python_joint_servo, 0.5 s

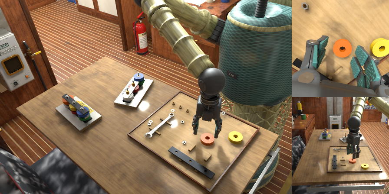R joints 128 8 67 104 -55 -69 47, 590 176 918, 0 -2 -100, -56 83 -1, 64. Torso joints 454. Camera 1128 587 1653, -43 -63 -64, -78 62 -9
arm.servo_j([2.233, 0.145, 1.163, 1.819, -0.959, -1.206, 0.820])
arm.gripper.move(0.064)
torso.move(0.454)

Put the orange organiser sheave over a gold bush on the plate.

arm.servo_j([2.220, 0.127, 1.157, 1.811, -0.973, -1.183, 0.829])
torso.move(0.455)
